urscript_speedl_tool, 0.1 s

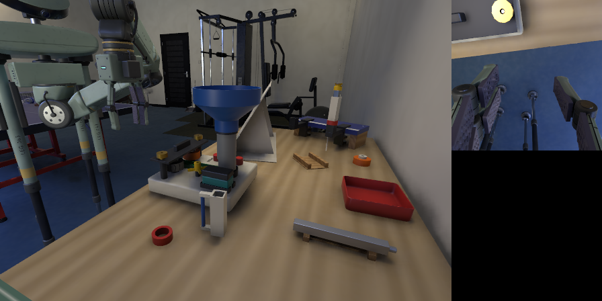R -239 115 546, -1 100 0, -52 0 -85, 57. Base. Camera 313, 0 34 94, 100 0 0

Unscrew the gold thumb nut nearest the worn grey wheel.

speedl(in_tool([0.172, -0.078, 0.056, 0.01, 0.00, -0.23]), a=5)
rq_move(158)
set_base([0.000, 0.000, 0.00])
